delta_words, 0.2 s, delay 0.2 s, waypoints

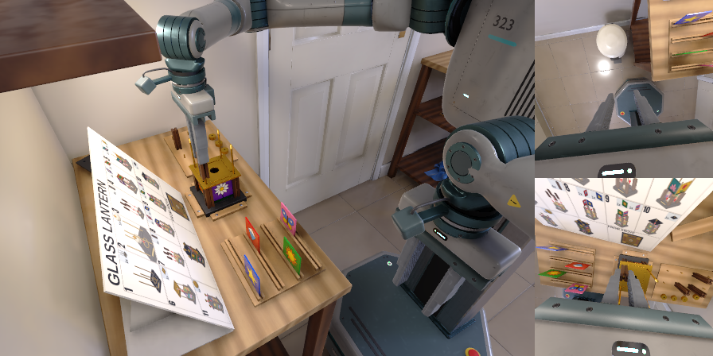R -156 446 588, 0 100 -2, -51 1 86, 17. L 224 451 251, 0 100 0, -50 0 86, 46. Base. Camera 630, 0 66 75, 100 1 0

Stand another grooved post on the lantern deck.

R down 22 tipaway 0 close 7 L near 1 tipleft 1 B500500500
